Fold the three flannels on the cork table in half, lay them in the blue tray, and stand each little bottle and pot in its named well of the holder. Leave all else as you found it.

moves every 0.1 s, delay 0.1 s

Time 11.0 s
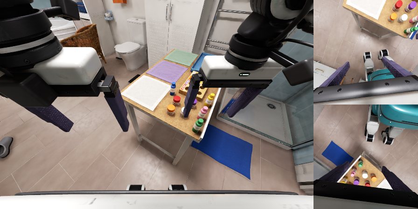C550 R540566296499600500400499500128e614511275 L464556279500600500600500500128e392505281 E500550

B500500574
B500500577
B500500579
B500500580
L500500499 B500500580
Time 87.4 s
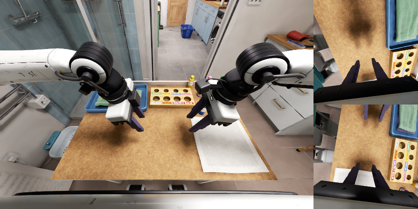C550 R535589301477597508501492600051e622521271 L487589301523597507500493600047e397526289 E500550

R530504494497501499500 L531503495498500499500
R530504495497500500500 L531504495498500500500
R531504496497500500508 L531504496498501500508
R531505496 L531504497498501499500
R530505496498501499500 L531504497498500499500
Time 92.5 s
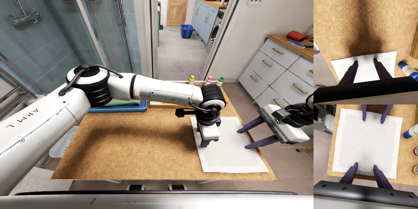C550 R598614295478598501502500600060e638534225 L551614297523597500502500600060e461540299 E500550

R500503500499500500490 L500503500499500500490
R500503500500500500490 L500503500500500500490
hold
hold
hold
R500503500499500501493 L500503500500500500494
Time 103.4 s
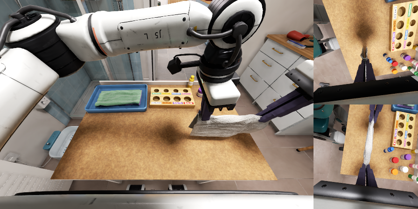C550 R587573297478597504502496600004e638531232 L541573298521598502503497600004e452518300 E500550

hold
L500500500
hold
hold
hold
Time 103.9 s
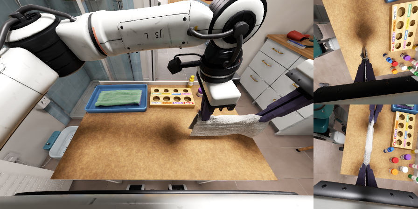C550 R587573297478597504502496600004e638531232 L541573298521598502503497600004e452518300 E500550

hold
hold
hold
hold
hold
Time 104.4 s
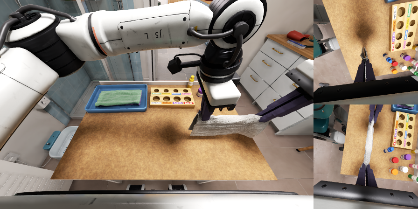C550 R587573297478597504502496600004e638531232 L541573298521598502503497600004e452518300 E500550

hold
hold
hold
hold
hold
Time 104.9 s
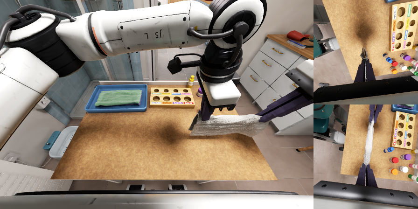C550 R587573297478597504502496600004e638531232 L541573298521598502503497600004e452518300 E500550

hold
hold
hold
hold
hold
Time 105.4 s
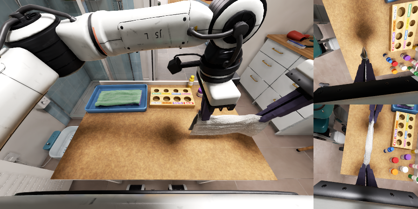C550 R587573297478597504502496600004e638531232 L541573298521598502503497600004e452518300 E500550

hold
hold
hold
hold
hold
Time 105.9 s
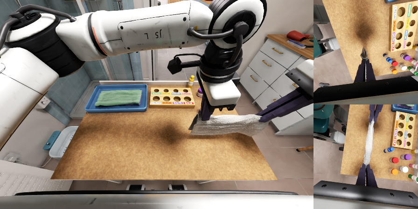C550 R587573297478597504502496600004e638531232 L541573298521598502503497600004e452518300 E500550

R499500500
R496500500 L497499500
R492499501 L492499500501500499500
R486498501501499500500 L485498501
R479497501 L479498501
R474497502 L474497501501499500500
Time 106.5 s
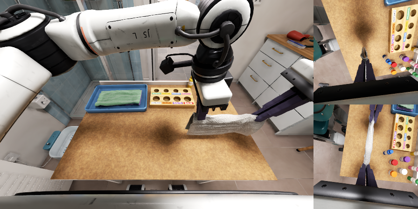C550 R582573297478597505502496600004e637530234 L536572298522597503502496600004e448518300 E500550

R471497503501500501500e496493517 L470497502
R470496504502499501500e495491519 L469496503502500501500
R470496505502499500500e494491522 L470496503502500501500
R470497505502499500500 L471497504502499500500
R470497506 L470498505
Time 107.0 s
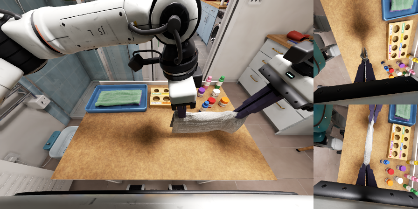C550 R566571299478597507501493600004e635526245 L520571299523597506501493600004e432517300 E500550

R471497507502500501500 L470497506501499500500
R472497507502500501500 L471497506502499500500
R472497507502499501500 L472497506502500501500
R472497508502499500500 L472498507502500501500
R472498509502500500500 L473498508502499500500
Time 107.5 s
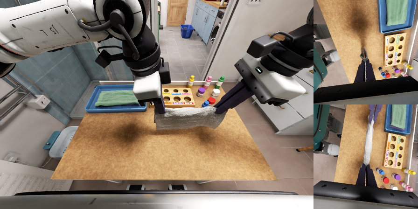C550 R549569303478597509500490600004e629522259 L503569303523597510500490600004e416519297 E500550

R472498510503500500500e484489522 L473498509502499500500
R474498510503499501500 L473499509502500500500
R474498510503499501500 L474499509503500500500
R474499511 L474499510
R474499512502500500500 L474499511502499501500
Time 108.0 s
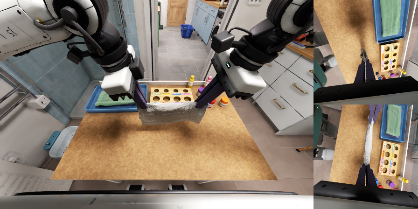C550 R534568308477597513499486599004e620517272 L488568308523596514499486599004e401521291 E500550

R474499513503500500500 L474499512503499501500
R474499513504499500500 L474499513503500500500
R474499514503499501500 L473499514503500500500
R473498515503500501500 L473499515503500500500
R474498516503500500500e476492515 L474499515503499501500
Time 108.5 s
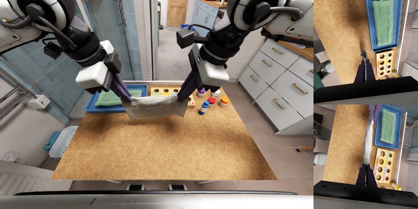C550 R520568316477596517499482598004e608515283 L474568315523596518499482598004e390524283 E500550

R474499516504500500500 L474499516504499501500
R474499517504500501500 L474499517504500500500
R474499518504499500500 L474499518503500500500
R474499519504499500500 L474500518503499500500
R475499519504500501500 L475500519504499500500
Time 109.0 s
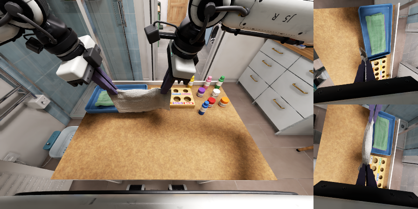C550 R505567325477595522498477597004e594512291 L459567324523595523498476597004e381526275 E500550

R476499519504500501500 L476499520504500500500
R477499520504500500500 L477499520504500501500e493498490
R478500521504500500500 L478499520504500501500e494500492
R479499522504500500500 L478499521504499500500e495501493
R480499522504500501500 L480500522504499500500e497503496
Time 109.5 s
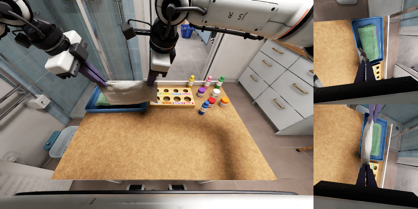C550 R492567336477593528498471596004e580512297 L446567335522593529498470595004e377528269 E500550

R481500522504500501500 L481500522504500500500e498503497
R482499523504500500500 L482500523504500500500
R483499524505500500500 L482499524504499500500
R483500526505499500500 L483500526505499500500
R482501529505499501500 L483501528505500501500
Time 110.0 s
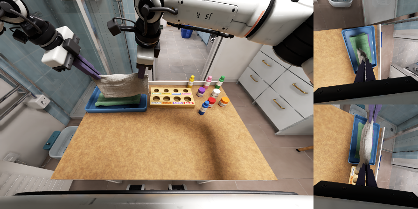C550 R481566349477591534498464593004e568512299 L435567348522591535497464593004e376529268 E500550

R482502531506500501500 L482502530506500501500
R483503531506500500500 L483502531506499500500
R484503530506500500500 L484503530505499500500
R485504529505500501500 L486505528505500500500
R488505525504500501500 L488506524505500500500
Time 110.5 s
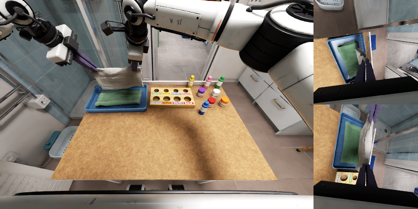C550 R472568366476588542497456590004e554515300 L426569365522588543497456590004e378530271 E500550

R491507520504500500500 L491507520
R495510514 L495510514502499501500
R498513510 L498513509
R499512505 L500512505501500500500
R500509503 L500509503
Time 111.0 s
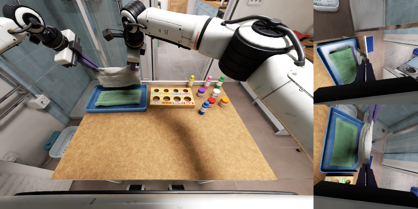C550 R468574375476586545497453588004e545520300 L423574373521586547497453588004e380533274 E500550

L500505501
hold
hold
R500500500
hold
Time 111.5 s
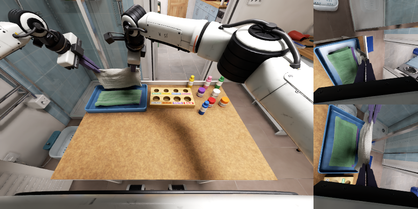C550 R468575375476586545497453588004e544521300 L423576374521586547497453588004e380534274 E500550

hold
hold
R500501500 L500501500
R500503499 L500503500500500500500
R500507499 L500506499
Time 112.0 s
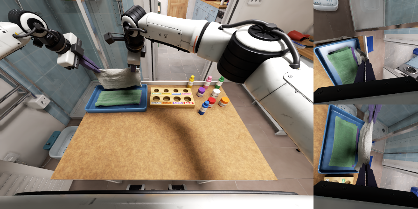C550 R468576375476586545497453588004e544522300 L423576374521586547497453588004e380534274 E500550

R500510498 L500508498
R500511496 L499510497
R500511495 L500511495
R500512493 L500511493
R501511492 L500511492
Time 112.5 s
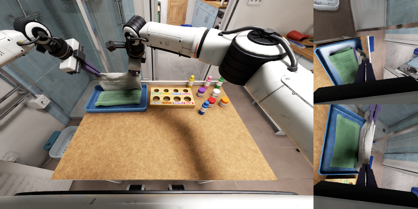C550 R468582373476586545497453588004e546524300 L423581372521586546497453588004e379536273 E500550

R501510491 L500510490
R500510490 L500510490
R500509490 L500510490
R500509490 L500509490
R500509489501500500500 L500508490
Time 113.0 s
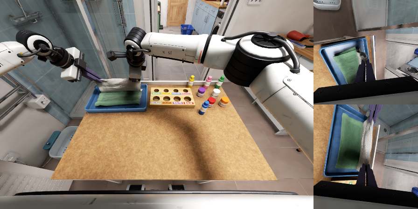C550 R469587368476586545497453588004e550525301 L423587366521586546497453588004e376538268 E500550

R500509490 L501509490
R500508491 L500508490501500500500
R500506492501500500500 L500506492
R500504494 L500504494501500500500
R500503497 L500503497
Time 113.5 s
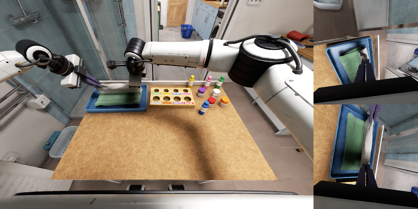C550 R469592363476585546497452587004e553526302 L423591361521586547497452588004e373539264 E500550

hold
hold
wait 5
L500500499
hold
L500500500
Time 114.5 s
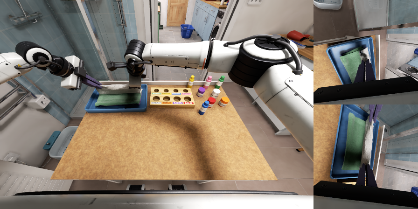C550 R469592362476585546497452588004e553526302 L423592361521586547497452588004e372539263 E500550

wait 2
R500501498501500500500 L500501499501500500500
R500502496 L500502497
R500504494501500500500 L500504494501500500500
R500506492 L500506491
R500508489501500500500e504498500 L500508489502500500500e494497489
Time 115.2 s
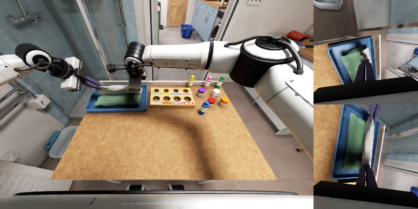C550 R469593360476585547497451587004e554526302 L423593359521585548497452587004e372539261 E500550

R501508487 L500509487
R501508487501500500500 L500509487
R500509487 L500509487
R500510487 L500509486
R500509487 L500509486
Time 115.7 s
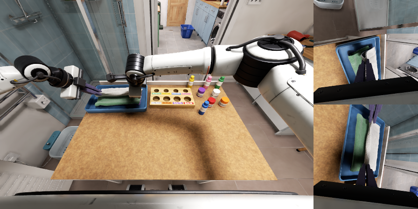C550 R469597354476584548498450586004e556526302 L423597353521584549497450587004e369539255 E500550

R500508488 L500508488
R500506489 L500507489
R501504492 L500505492
R501503496 L500502496
hold
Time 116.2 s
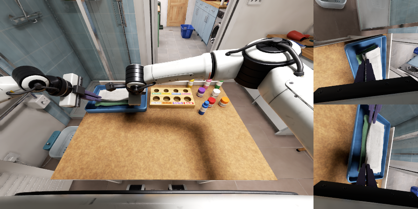C550 R469602347476584548498450586004e557527302 L423602346521584549497450587004e367539250 E500550

hold
L500500500
hold
R499500500500500500520 L500500500501500500520
hold
hold
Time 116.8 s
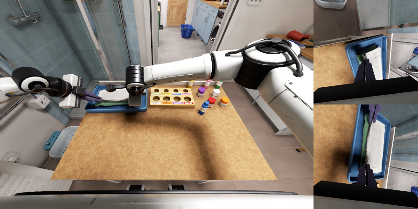C550 R469602347476585548497450587004e557528302 L423602346521584550497450586004e367539250 E500550

hold
hold
hold
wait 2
R501497498 L500498499
R502495496 L499495497
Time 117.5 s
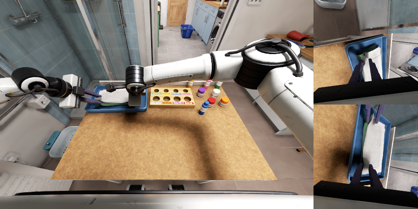C550 R469602347476584548497450587024e557528302 L423602346521584550497450586024e367539250 E500550

R502491494 L498490494
R503487492 L497487492499500500500
R504483489 L497484489
R504481487 L499482487499501501500
R504482486499500500500 L499481487498501501500
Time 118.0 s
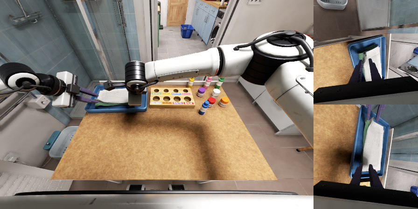C550 R470597344476584548498450587024e559524302 L422597342521584549497450587024e365537246 E500550

R503482486497500500500 L501482487497500500500
R503484487496500500500 L501484487496500500500
R503487489496501500500 L502486489496500500500
R502491492497501499500 L502490492497500499500
R501495495498500499500 L501495495
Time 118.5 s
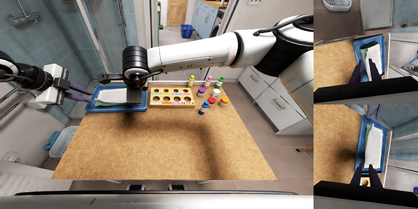C550 R472587336476586544498454589024e563518301 L422587335521587544498455589024e364535244 E500550

R500498497 L500498498499500500500
R500499499
hold
hold
R503499500500502501500
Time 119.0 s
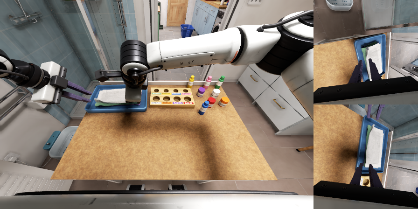C550 R472585334477587543498456590024e563517301 L422585333521588543498457590024e364535243 E500550

R508497499499504502500
R515494496499507503500
R521491495499509503505
R527488495499512504500e523490495
R531487495498514505500
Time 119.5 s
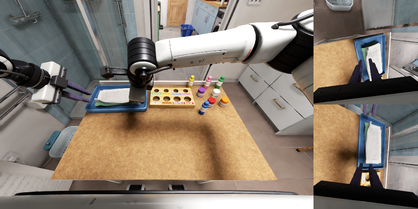C550 R479583333477587544508457590024e568516300 L422585333521588543498457590024e365535243 E500550

R532488496498514505500
R531490498498513505511
R532493501498513505500
R532495503498513504500
R532497506499513504500
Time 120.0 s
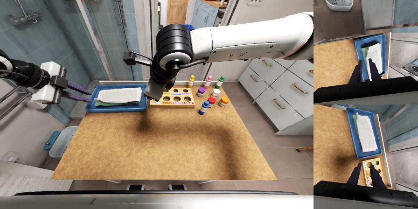C550 R496577331480586547536462585035e584513296 L422585333521588543498457590024e365535243 E500550

R532499509499513504504
R533501510498513504500
R534501511498513504500e524502488
R535500511499513505500e524502486
R535500512499513505504
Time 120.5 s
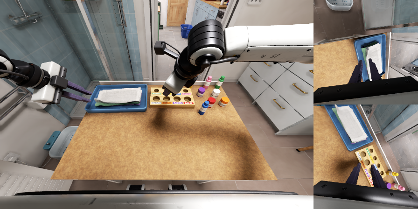C550 R513576335484586548557468576039e599515290 L422585333521588543498457590024e364534243 E500550

R536501513498513504500
R536500513498513504500
R536500513499513504500
R537500513499512504505
R537500514499512504500
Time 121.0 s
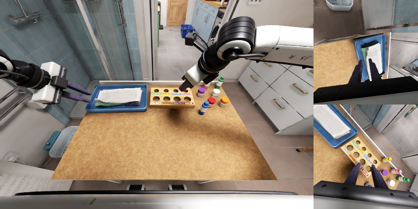C550 R535576343489586550578477557043e612519281 L422586333521588543498457590024e364535243 E500550

R536500514499512504500e515503485
R535500514499511504500e513502486
R535500514499511504504e512504487
R534501514498510504500e510505489
R534501515499510503500e508502490
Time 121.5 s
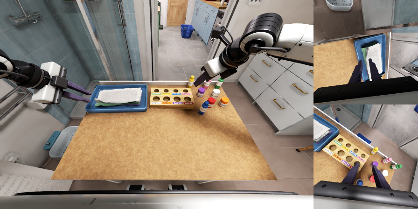C550 R555576351493587549591485539052e620522273 L422586333521588543498457590024e365535243 E500550

R533501515499509503500e507502491
R531501515499508503500
R531503516500508502500
R530506517500508502500
R530508519499507503500
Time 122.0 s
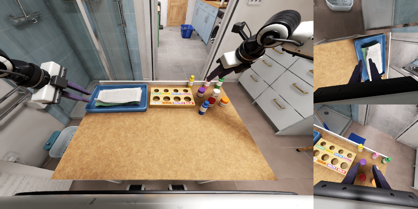C550 R572577359495587548597491525052e624523269 L422585333521588543498457590024e364535243 E500550

R529510521499507503500
R528511522500507502500
R527512522500507502500
R527513522500506502500
R526514523500505501500
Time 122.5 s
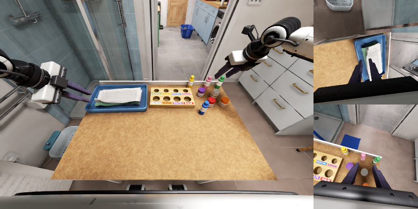C550 R589583371498588547599497510052e622526271 L422585333521588543498457590024e365535244 E500550

R524512522500505501500
R520510519500505501500
R514507513500503501500
R508504508
hold
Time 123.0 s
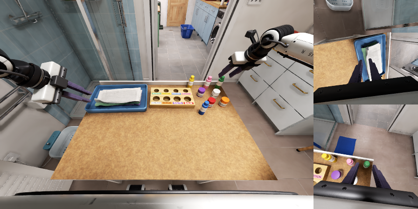C550 R601589381499589546600500502052e618530277 L422585333521588543498457590024e365535243 E500550

R501501501
R501500500500501500500
hold
hold
R500503501
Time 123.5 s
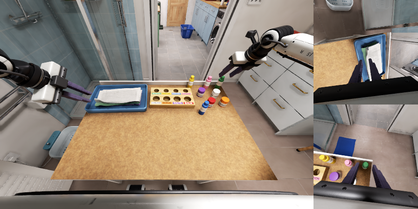C550 R602589383499588547600501501052e617530277 L422585333521588543498457590024e365535243 E500550

R500506502
R500511504
R499515506501499499500
R499519507
R501522506
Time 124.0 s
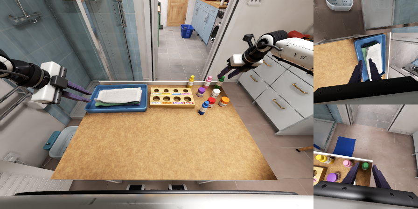C550 R602594384499588547600500501052e616532279 L422585333521588543498457590024e365535243 E500550

R500521504
R499518502
R500512501
R501507501
R500503501
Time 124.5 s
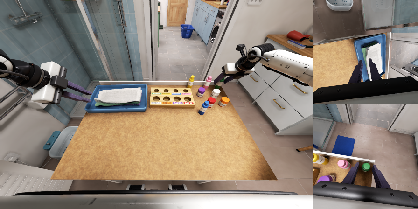C550 R602604386500588547600500501052e614536281 L422585333521588543498457590024e365535243 E500550

hold
hold
hold
R500500500500500500497
hold
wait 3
